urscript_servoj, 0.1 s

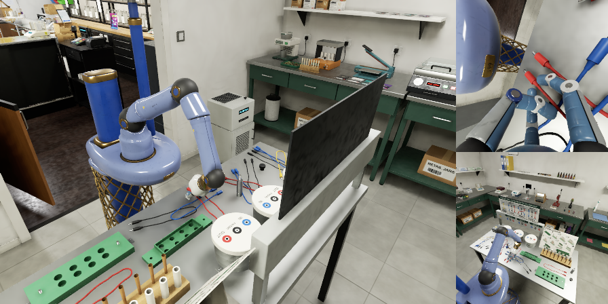R joints -15 53 -17 100 23 78 -4, 352 59 25, -71 16 -68, 67 -14 -73, 27, tips 0 29 102, 15 9 147, -15 9 147. Torso joints 579. Base. Camera 1102 -564 794, -57 64 -51, 75 67 2
servoj([-0.2652, 0.9184, -0.2996, 1.7505, 0.3932, 1.3630, -0.0674])
rq_move(207)
set_thumb([0.000, 0.029, 0.102])
set_index([0.015, 0.009, 0.147])
set_middle([-0.015, 0.009, 0.147])
set_torso([0.579])
set_base([0.000, 0.000, 0.0000])

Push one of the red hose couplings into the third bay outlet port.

servoj([-0.2637, 0.9325, -0.2944, 1.7624, 0.3988, 1.3371, -0.0722])
rq_move(208)
set_index([0.015, 0.009, 0.146])
set_middle([-0.015, 0.009, 0.146])
